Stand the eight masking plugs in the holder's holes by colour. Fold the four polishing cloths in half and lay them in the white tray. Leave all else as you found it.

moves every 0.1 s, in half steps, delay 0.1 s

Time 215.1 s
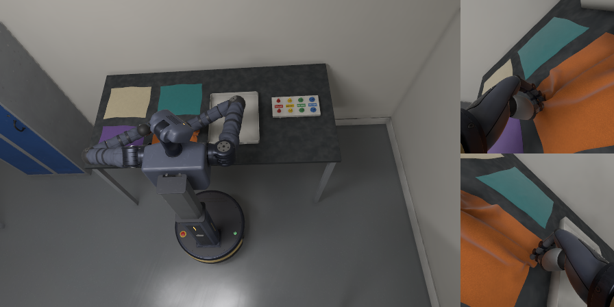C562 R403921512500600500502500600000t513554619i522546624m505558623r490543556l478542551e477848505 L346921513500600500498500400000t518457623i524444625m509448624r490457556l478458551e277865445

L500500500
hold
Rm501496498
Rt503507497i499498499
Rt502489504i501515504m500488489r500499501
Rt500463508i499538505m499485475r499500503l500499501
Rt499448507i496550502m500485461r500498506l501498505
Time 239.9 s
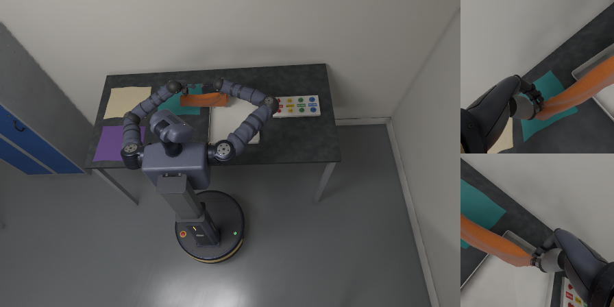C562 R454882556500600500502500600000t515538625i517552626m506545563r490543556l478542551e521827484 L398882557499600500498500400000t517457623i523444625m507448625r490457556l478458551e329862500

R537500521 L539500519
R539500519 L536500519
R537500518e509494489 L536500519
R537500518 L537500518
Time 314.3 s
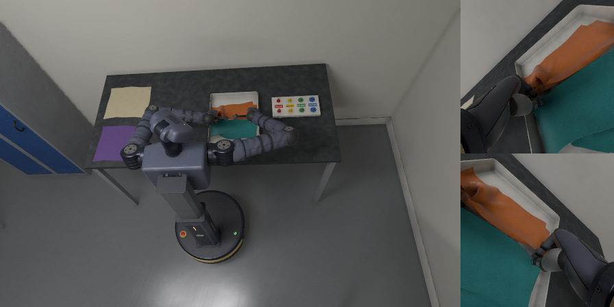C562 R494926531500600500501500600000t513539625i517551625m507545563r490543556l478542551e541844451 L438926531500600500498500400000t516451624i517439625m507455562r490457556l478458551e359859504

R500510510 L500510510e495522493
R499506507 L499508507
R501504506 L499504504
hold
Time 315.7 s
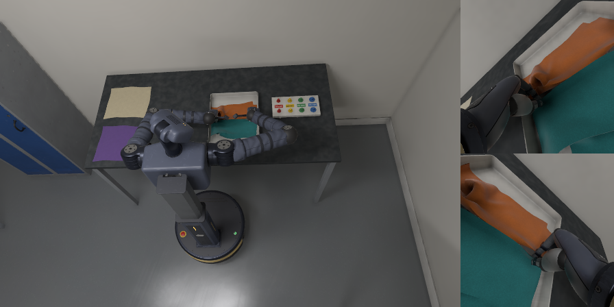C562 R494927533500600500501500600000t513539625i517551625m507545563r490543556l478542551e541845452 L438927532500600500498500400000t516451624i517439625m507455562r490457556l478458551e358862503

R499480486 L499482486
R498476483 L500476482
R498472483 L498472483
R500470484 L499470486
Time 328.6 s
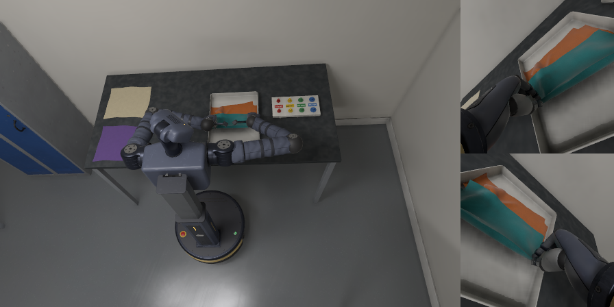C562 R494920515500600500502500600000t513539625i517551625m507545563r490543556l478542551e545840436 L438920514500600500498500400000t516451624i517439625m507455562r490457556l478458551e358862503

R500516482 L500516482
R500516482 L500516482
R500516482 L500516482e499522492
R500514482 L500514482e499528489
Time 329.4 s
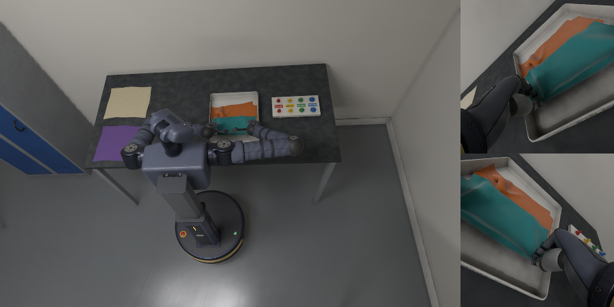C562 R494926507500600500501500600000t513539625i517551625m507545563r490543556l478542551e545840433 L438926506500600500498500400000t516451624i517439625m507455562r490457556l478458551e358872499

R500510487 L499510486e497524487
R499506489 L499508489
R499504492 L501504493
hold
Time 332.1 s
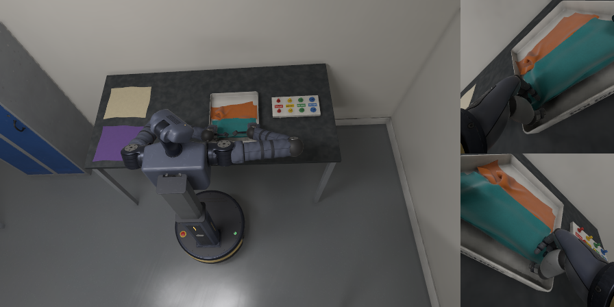C562 R494928505500600500502500600010t515529624i516564625m507543574r490541566l479540559e546840432 L438928504500600500498500400010t515471624i516436625m506456574r490460566l479461560e359875497

R500482500 L499482502
R499482502 L499482504
R499488504502500501500 L500488510
R501494511504500501500 L500496516503500500500
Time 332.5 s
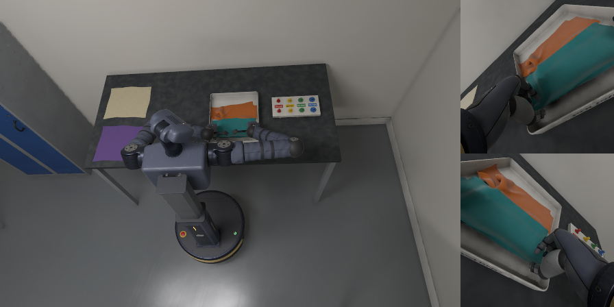C562 R494924505500600501502499600010t515529624i516564625m507543574r490541566l479540559e546839431 L438924505500600501498501400010t515471624i516436625m506456574r490460566l479461560e358873498

R501498524506500499500 L500500526506500499500
R499502533506500499500 L499500533506500499500
R500502534507500501500 L499502536506500499500
R500502531507500501500 L500504534507500501500
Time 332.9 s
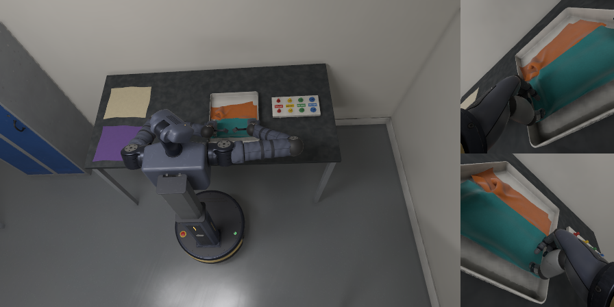C562 R494925512500600505502495600010t515529624i516564625m507543574r490541566l479540559e545840434 L438925513500600505498505400010t515471624i516436625m506456574r490460566l479461560e357872499

R499504523 L501504524506500499500
R501508514 L500506516e500494503
R500512510501500498500 L500512510
R499514507 L499514507
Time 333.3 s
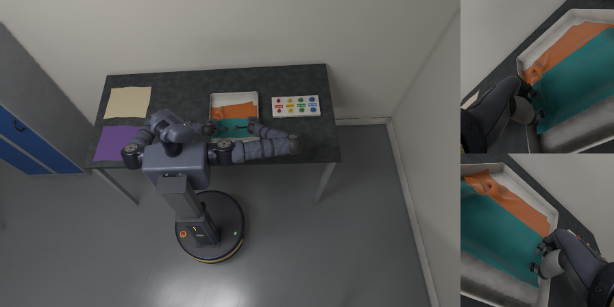C562 R494926515500600507501493600010t515529624i516564625m507543574r490541566l479540559e545842437 L438926516500600507498507400010t515471624i516436625m506456574r490460566l479461560e357872499

R500512503 L499514504
R500510500 L499512502
R498508499 L501508498
R498508499 L500506500
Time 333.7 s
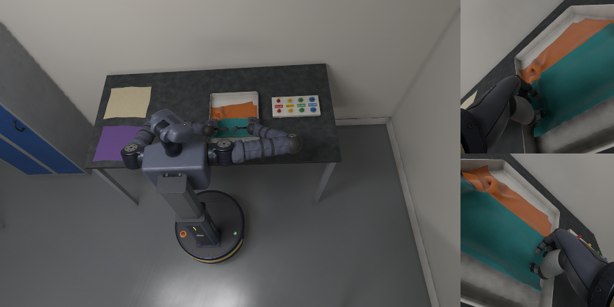C562 R494929516500600507502493600010t515529624i516564625m507543574r490541566l479540559e545843439 L438929516500600507498507400010t515471624i516436625m506456574r490460566l479461560e357873498

R500506500 L500506500
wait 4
Rt500500501
hold
hold
hold
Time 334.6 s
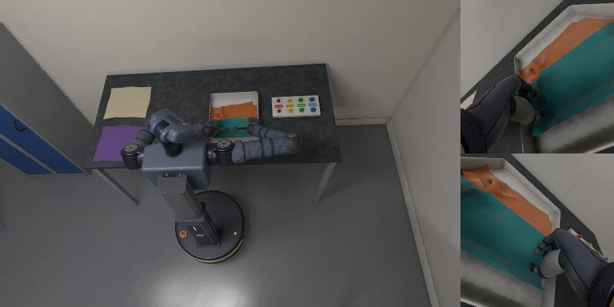C562 R494929516500600507502493600009t515530625i516564625m507543574r490541566l479540559e544843439 L438929516500600507498507400010t515471624i516436625m506456574r490460566l479461560e357873498

R501502498 L498502499
R501502496 L498502496t500500501
R500502490 L499502492
R500502487 L499502489
R500502487t499498500 L499502489
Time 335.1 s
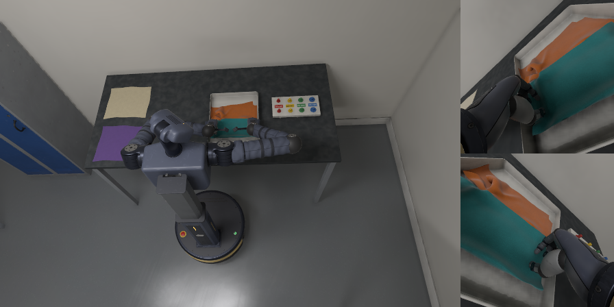C562 R494929514500600507502493600008t515531625i516564625m507543574r490541566l479540559e545843438 L438929515500600507498507400007t515468624i516436625m506456574r490460566l479461560e357873498

R497502487 L499502489
R499502489t499497500 L499502489t500504500
R500502487 L499502489
R500500487 L502502488
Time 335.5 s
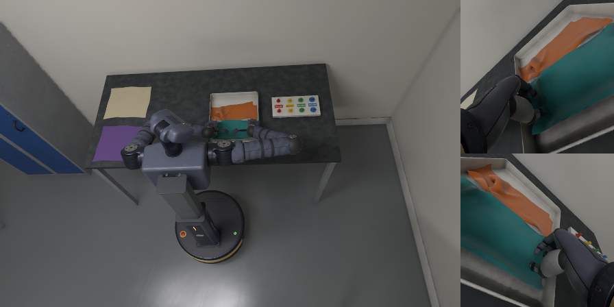C562 R494929511500600507502493600008t515530624i516564625m507543574r490541566l479540559e545842436 L438929513500600507498507400008t515469624i516436625m506456574r490460566l479461560e357874498

R500500487t500497500 L502502488t500504500
R499500489 L500502487
R499500489 L499502489t500503501
R499500492 L499502492
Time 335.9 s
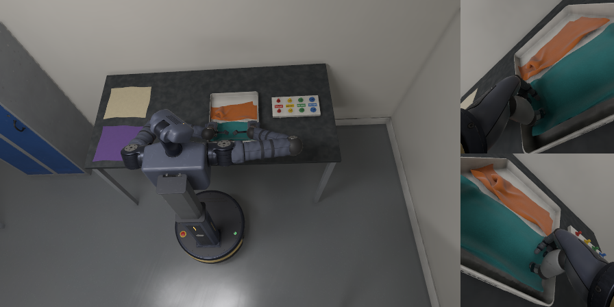C562 R494929509500600507502493600010t514529624i516564625m507543574r490541566l479540559e545841434 L438929511500600507498507400010t515471624i516436625m506456574r490460566l479461560e358875497

R499500494 L499502494
hold
Rt501499501 Lt499503501
Rt501500501
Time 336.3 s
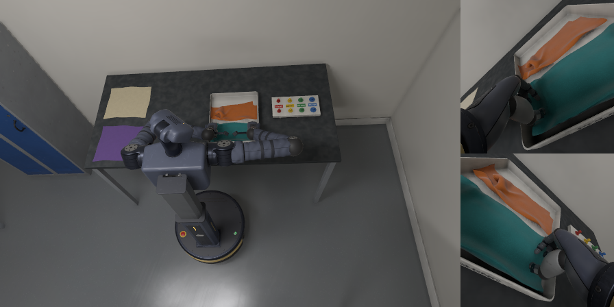C562 R494929508500600507502493600010t515529625i516564625m507543574r490541566l479540559e545841434 L438929510500600507498507400009t515471625i516436625m506456574r490460566l479461560e358875497

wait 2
R500502500
hold
Lt500503500
hold
R500500500t501500500 L500502500
R500492503 L499494502e502490504
R499484504499500502500 L499484504
R499478504497500500500 L501476506497500500500t500501500
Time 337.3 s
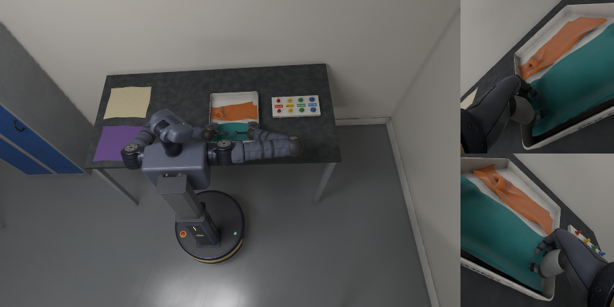C562 R494928508500600506502494600010t516529625i516564625m507543574r490541566l479540559e545840433 L438928510500600507498507400012t515473625i516436625m506456574r490460566l479461560e358873498

R499478504t499500499 L499476504t500498500
R500484503 L500484503
Rt499500500
hold
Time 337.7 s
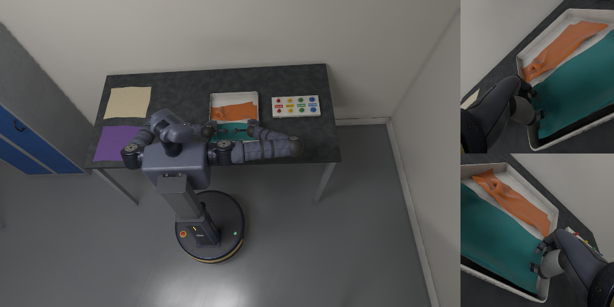C562 R494924509500600505502495600010t515529624i516564625m507543574r490541566l479540559e546839433 L438924511500600505498505400010t515471625i516436625m506456574r490460566l479461560e358872499

hold
R502494517498500499500t500496500i499504500 L499494514t500504500i499496500
R505486532t500488500i499513500 L499486530497500500500t500508500i499492500
R507480548497500497500t500480500i499520500 L500480547
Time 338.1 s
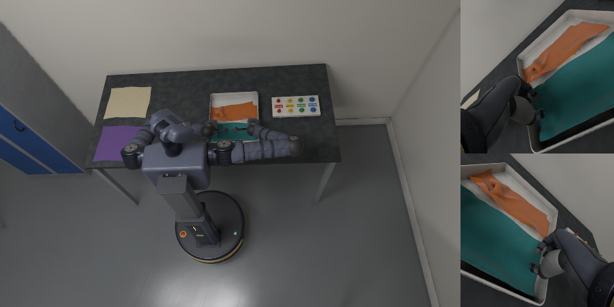C562 R495922513501600505502495600021t515522625i515572625m507543574r490541566l479540559e545840434 L438922515500600504498504400018t515476625i515430625m506456574r490460566l479461560e357871499

R508478559497500497500 L503480557497500500500e495478512
R510480563497500497500i500509500e494502542 L503482559497500500500e497474513
R512486561497500497500 L501486558497500500500
R512492561498500496500 L500490557
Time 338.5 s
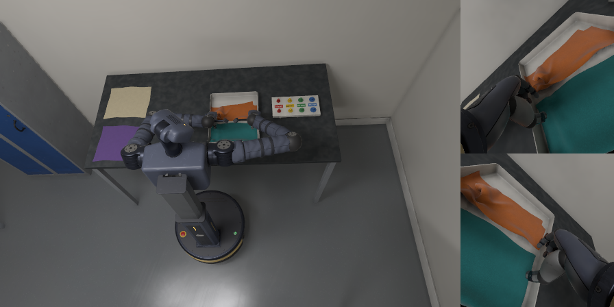C562 R497919527503600502501498600041t515508625i515585625m507543574r490541566l479540559e544841442 L438919528500600502498502400022t515479625i515428625m506456574r490460566l479461560e357866502

R510498557498500496500 L499498554498500499500
R510500557 L501500555
R511502556500500497500 L502500554
R511504556500500497500 L501502552500500500500e507488504
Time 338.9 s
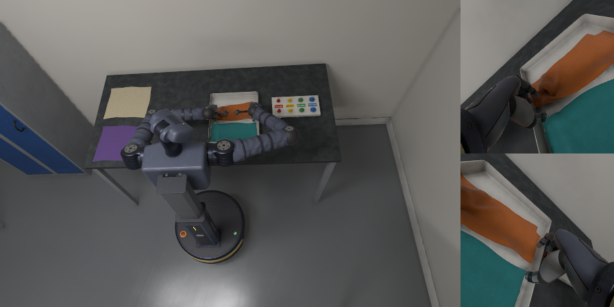C562 R499919538505600501501499600041t515508625i515585625m507543574r490541566l479540559e541843452 L438919538500600501498501400022t515479625i515428625m506456574r490460566l479461560e357865502

R511506556500500497500 L501504552e510488503
R511508553 L502504551498500499500e512492502
R510510550500500497500 L502504548e513494500
R508510540 L499504538
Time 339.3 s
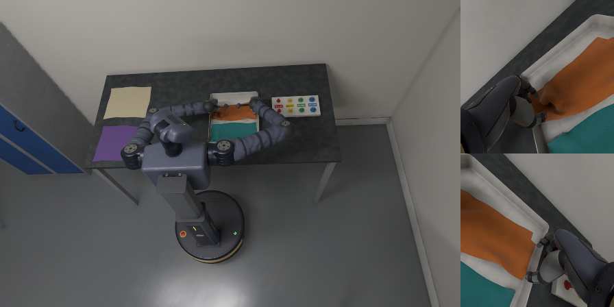C562 R502921551507600500501500600041t515508625i515585625m507543574r490541566l479540559e538844460 L439920551500600500498500400022t515479625i515428625m506456574r490460566l479461560e360863503

R504508527 L500504526
R503506513 L500502510
L499500502
hold
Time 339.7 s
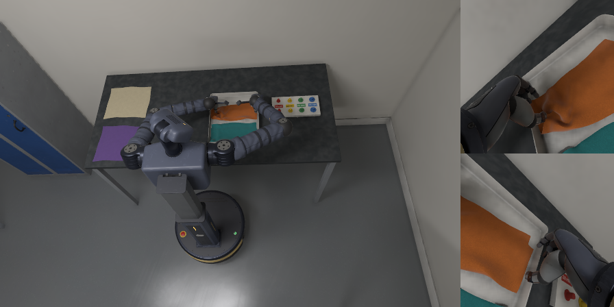C562 R503922554507600500501500600041t515508625i515585625m507543574r490541566l479540559e536845463 L439921553500600500498500400022t515479625i515428625m506456574r490460566l479461560e361862502

L500500500
hold
hold
L501500498
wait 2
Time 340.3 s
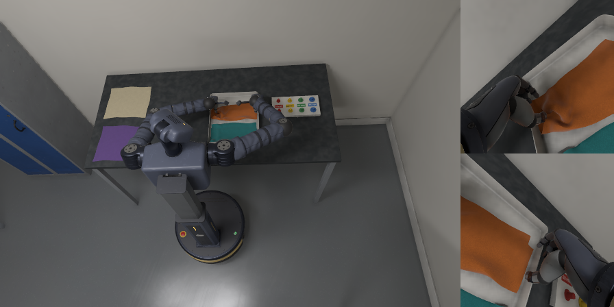C562 R502922554507600500501500600041t515508625i515585625m507543574r490541566l479540559e536845463 L439921553500600500498500400022t515479625i515428625m506456574r490460566l479461560e361863502

hold
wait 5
R500500513501500498500t500507500i500493500 L500502500
R498502527504500495500t500512500i500488500 L500506500
R497504539506500492500t501502500i501498500 L500512503
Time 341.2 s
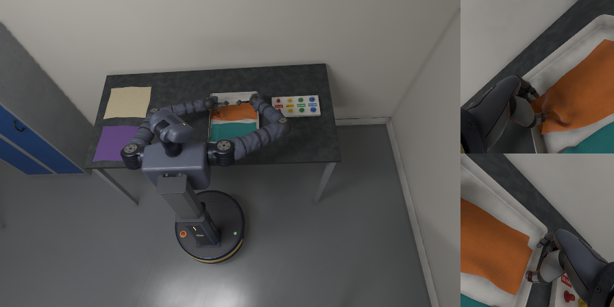C562 R502922556508600501501498600032t515514625i515579625m507543574r490541566l479540559e535846465 L439921553500600500498500400022t515479625i515428625m506456574r490460566l479461560e361863502

R497508544506500489500t501509499i501492499m500500499r500500498l500500499 L499514504
R498510540506500489500t500502500i500497500m500500501r500499500l500499501 L500514503
R499510533506502492500 L500514500
R500512526507502495500t500502500i500497500m500500501l500500501 L500514500
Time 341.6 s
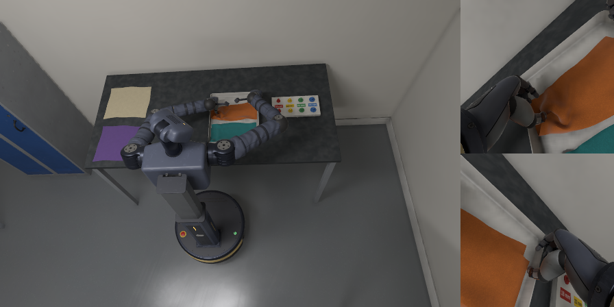C562 R502925566516599506502493600025t515519625i515574625m507543574r490540566l479539560e530848472 L439925554500600500498500400022t515479625i515428625m506456574r490460566l479461560e362864502

R500516518504500495500t501512498i501488498m500500497r500501498l500501498 L500512500
R501516511503500497500t500501500i501500500m499500500r500501500l500501500 L500510500
R499514507i500503500 L498510499
R499512504m500500502r500500501l500499501e495500506 L498510499
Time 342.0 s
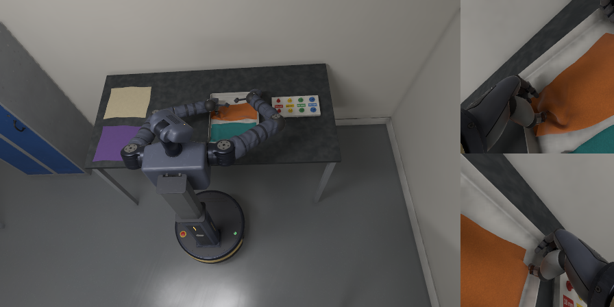C562 R502928568517598508502492600020t515522624i516571625m506543574r490540566l479540559e528851474 L439927554500600500498500400022t515479625i515428625m506456574r490460566l479461560e363866501

R502508501501500498500t500498500 L499510502
R500506500 L500508500
L500506500
hold
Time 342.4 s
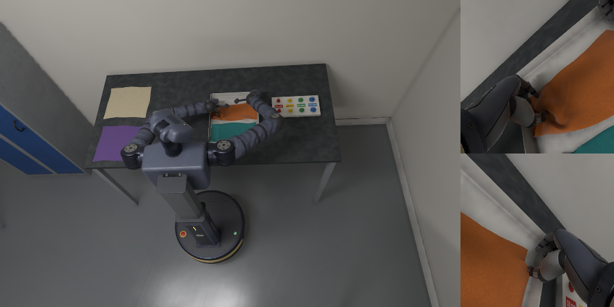C562 R503929569518598508502491600023t515520624i515573625m506543575r490540566l478539560e527851475 L439929554500600500498500400022t515479625i515428625m506456574r490460566l479461560e363867501

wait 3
R500502500
hold
Rt501499501
hold
Rt502499501
R500502497 Lt500493500i500505500
R499504494t502499500
R500504490 Li500505500
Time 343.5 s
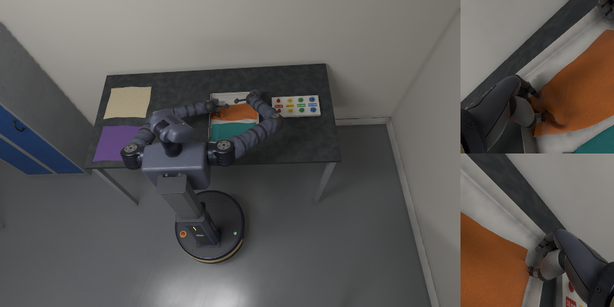C562 R502929568518598508502491600022t515521625i515573625m506543575r490540566l478539560e528851474 L439929554500600500498500400018t515476625i515430625m506456574r490460566l479461560e363867501

R501502486 Lt500495500i500505500
R503502484 Lt500495500i500505500
R500502484t501497500 Li500505500
R500502484 Lt500495500i500505500
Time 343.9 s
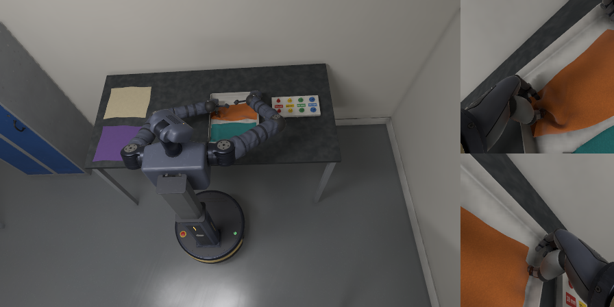C562 R502929565518598508502491600022t515521624i515573625m506543575r490540566l478539560e529851472 L439929554500600500498500400007t515468625i515436626m506456574r490460566l479461560e363867501

R500502484 Lt500495500i501505500
R501502483 Lt500495500i501506500
R501502483 Lt500495500i501506500
R501502486 Lt500495500i500506500
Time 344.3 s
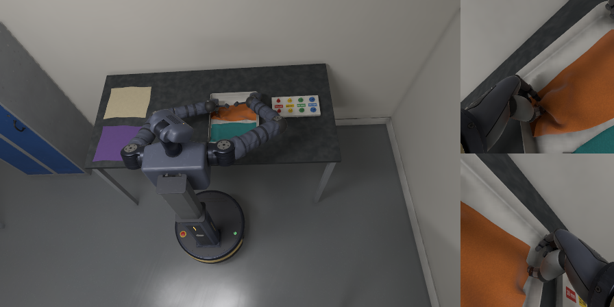C562 R502929562518598508502491600023t516520624i515573625m506543575r490540566l478539560e531851470 L439929554500600500498500400000t515463625i516442626m506456574r490460566l479461560e363867501

R502502488 Lt500494500i501506500
R502502491 Lt500493500i501508499
Rt500498500 Lt500492499i501509498
Lt500492499i501508498
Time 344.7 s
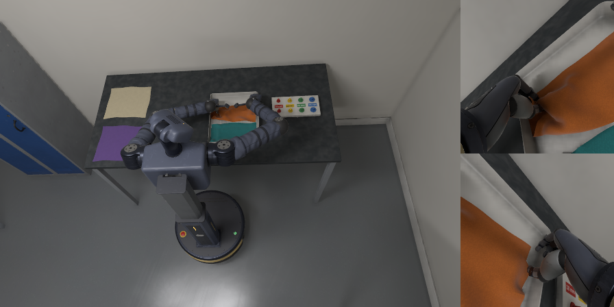C562 R502929560518598508502491600023t516520624i515573625m506543575r490540566l478539560e532850469 L439929554500600500498500400000t514460626i516445627m506456574r490460566l479461560e363867501

Lt501490496i502511496r500500499l500500499
Lt502481493i503520492m500500497r500500497l500500497
Lt503474490i505527489l501500497
Lm500500497r500500497
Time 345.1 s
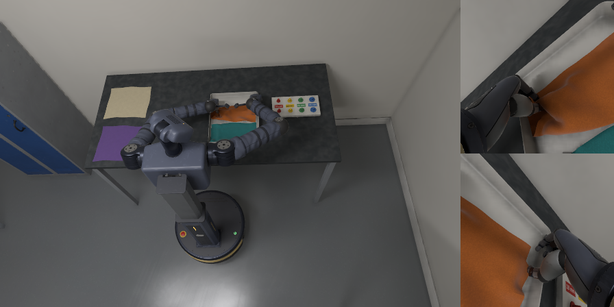C562 R502929560518598508502492600023t516520624i515573625m506543575r490540566l478539560e532850469 L439929554500600500498500400000t515459626i522447626m506456572r490460564l478461558e363867501

Lm500500497r500500497l501499498
Rt499499501 Lm500500497l501500498
Lm500500497r500500497l500500498
Lm500500497r500500497l500500498
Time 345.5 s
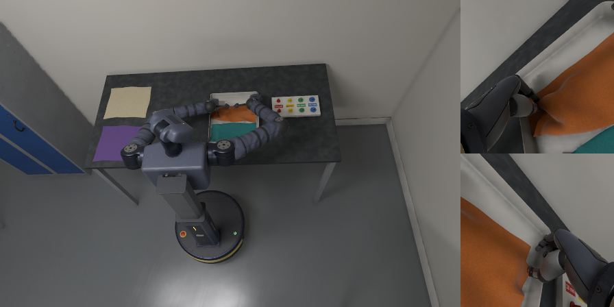C562 R502929560518598508502492600023t515520624i515573625m506543575r490540566l478539560e532850469 L439929554500600500498500400000t510459625i517448626m506456569r490460561l479460555e363867501

Lm500500497l500500498
Lm500500497r500499497l500499498
Lm500500497l500499498
R501502496t500499500 Lm500499498
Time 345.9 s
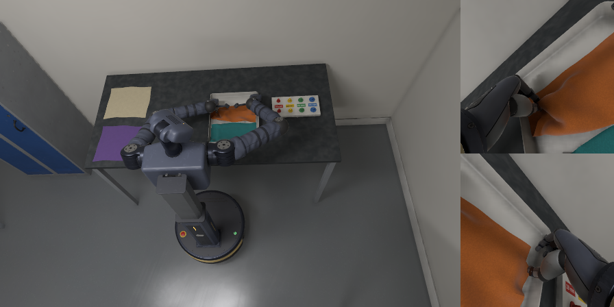C562 R502929560518598508502492600023t515520625i515573625m506543575r490540566l478539560e532850469 L439929554500600500498500400000t510459625i517448626m506456565r490459558l479460553e363867501

R501502493 Lm500499498r500499499l500499499
R502502488 Ll500499499
R500502487 Lr499499499
R499500489 Lr499499499
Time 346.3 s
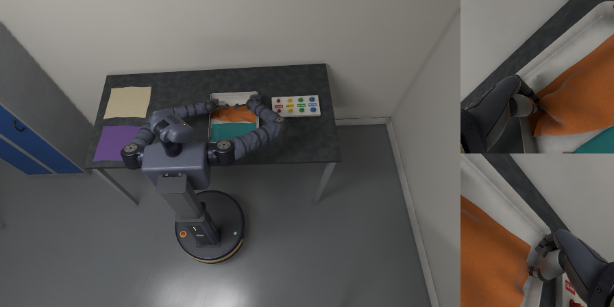C562 R502929558518598508502492600022t514521625i515573625m506543575r490540566l478539560e533850467 L439929554500600500498500400000t510459625i517448626m506455563r490458556l478458551e363867501

R498494493 Lr499498499
R498484496t501498499
R500474497 Lr500499500
R496468489497500503500t500501500
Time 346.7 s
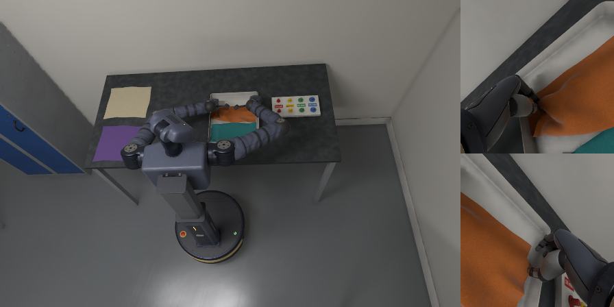C562 R502927557518598508502491600024t515519624i515573625m506543575r490540566l478539560e534849466 L439929554500600500498500400000t510459625i517448626m506455563r490457556l478458551e363867501

R494466479495500503500
R494476472495500503500
R494490466493498505500
R495498459492500506500
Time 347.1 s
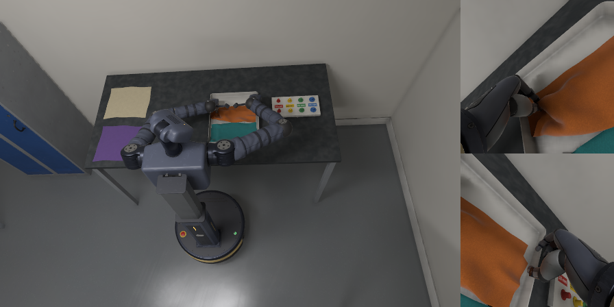C562 R501921552515599505502495600023t515520625i515573625m506543575r490540566l478539560e537846462 L439929554500600500498500400000t510459625i517448626m506455563r490457556l478458551e363867501

R496502455494500508500e514488473
R495504459495500506500e511486480
R497502469e508492484
R498502483497500500500e505502488
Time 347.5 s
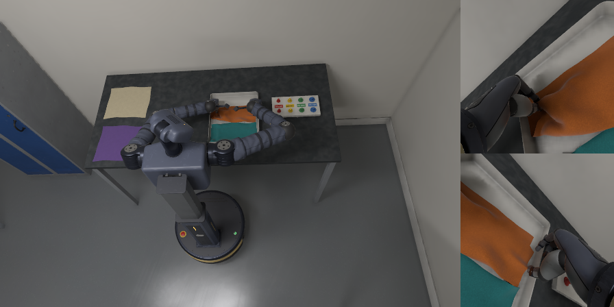C562 R500922543511599501502499600023t515520625i515573625m506543575r490540566l478539560e539844457 L439929554500600500498500400000t510459625i517448626m506455563r490457556l478458551e363867501

Re502502494
hold
hold
hold
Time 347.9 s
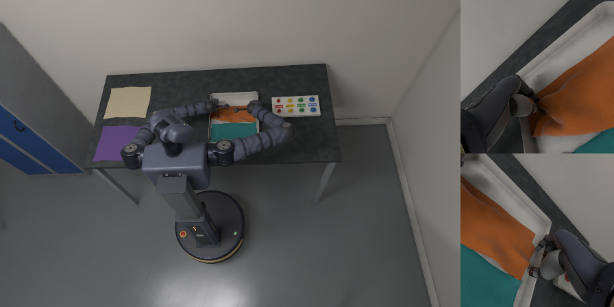C562 R500922541511599500502500600023t515520625i515573625m506543575r490540566l478539560e539844456 L439929554500600500498500400000t510459625i517448626m506455563r490457556l478458551e363867501

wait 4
R497506500
R496512499500500503500
R497518497
R498520499500500503500
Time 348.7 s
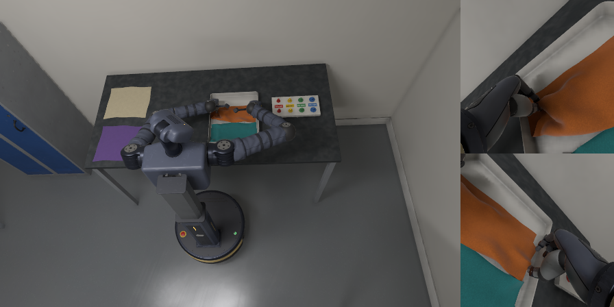C562 R499924541510600500502500600023t515520625i515573625m506543575r490540566l478539560e539845457 L439929554500600500498500400000t510459625i517448626m506455563r490457556l478458551e363867501

R498520499
R500514500
R498512499 L498500499
R498510499
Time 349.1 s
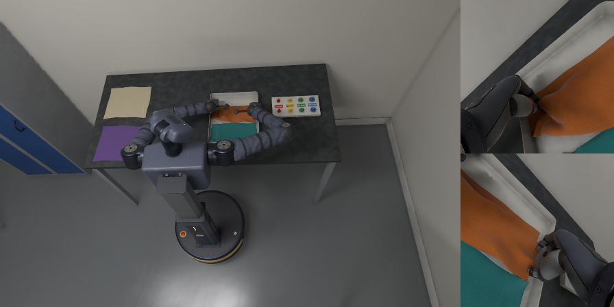C562 R499928541509600500501500600023t515520625i515573625m506543575r490540566l478539560e539847457 L439929554500600500498500400000t510459625i516448626m506455563r490457556l478458551e363867501

hold
R500502500
hold
hold
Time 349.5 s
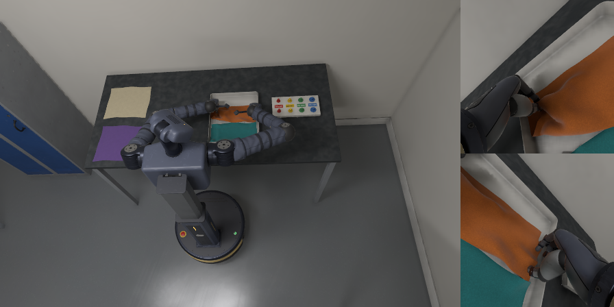C562 R499929541509600500501500600023t515520625i515573625m506543575r490540566l478539560e539847457 L439929554500600500498500400000t510459625i516448626m506455563r490457556l478458551e363867501

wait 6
R500498500
hold
hold
hold
Rt500505500i500496501
hold
Rt500505500i500496500
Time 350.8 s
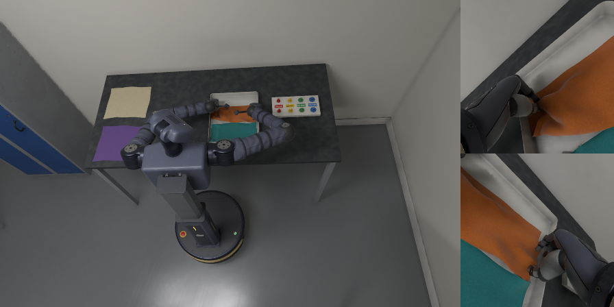C562 R499929541509600500501500600017t515525625i515570626m506543575r490540566l478539560e539847457 L439929554500600500498500400000t510459625i516448626m506455563r490457556l478458551e363867501

Rt500505500i500494500
Rt500505500i500494500
Rt500505500i500495500
Rt500505500i500493500
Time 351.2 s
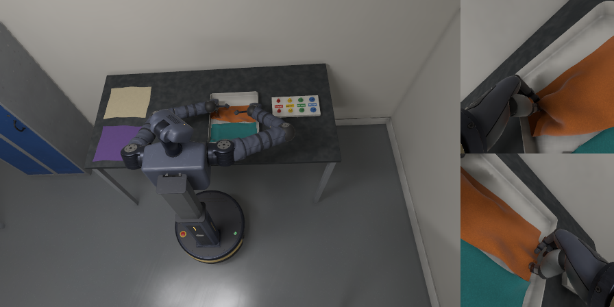C562 R499929541509600500501500600009t515530625i516564626m506543575r490540566l478539560e539847457 L439929554500600500498500400000t510459625i516448626m506455563r490457556l478458551e363867501

Rt500505500i500494500
Rt500505500i501494500
Rt500505500i501493500
Rt500505500i501493500
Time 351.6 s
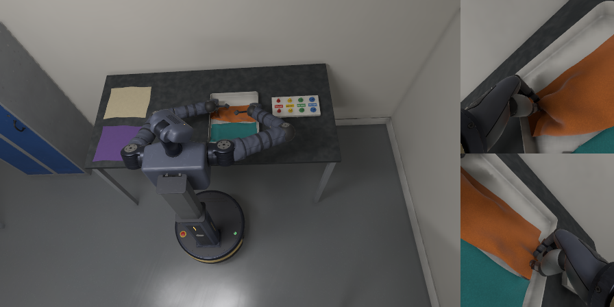C562 R499929541509600500501500600000t515536625i516556626m506543575r490540566l478539560e539847457 L439929554500600500498500400000t510459625i516448626m506455563r490457556l478458551e363867501

Rt500505500i501493499
Rt500506500i501492498
R498500499t500507499
Rt500507498
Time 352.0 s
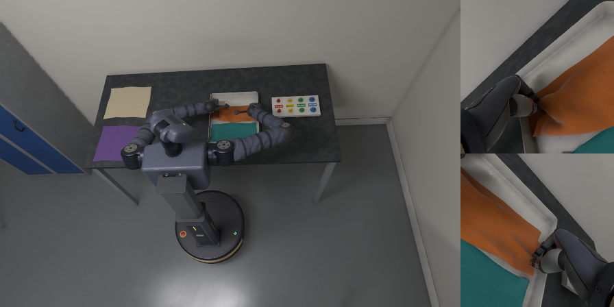C562 R499928541509600500501500600000t515537626i516553626m506543575r490540566l478539560e539847457 L439929554500600500498500400000t510459625i516448626m506455563r490457556l478458551e363867501

Rt501515495i502486495m500500498r500500498l501501498
Rt502522491i504479491m500500497r500500497
Rt502525490i504477490m500500497l501501497
Rm500500497r500500497
Rt502524490m500500497r500500497l500500498
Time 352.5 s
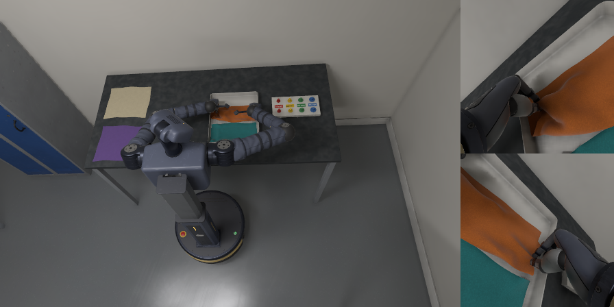C562 R499928541509600500501500600000t515537625i517552626m507543571r490540563l479540557e539847457 L439929554500600500498500400000t510459625i516448626m506455563r490457556l478458551e363867501

R500502500m500500497r500500497l500500498
Rm500500497r500500497l500500498
Rm500500497l500501498
R500500500m500500497r500501497l500501498 L500498500
R500498500m500500497l500501498 L500496500
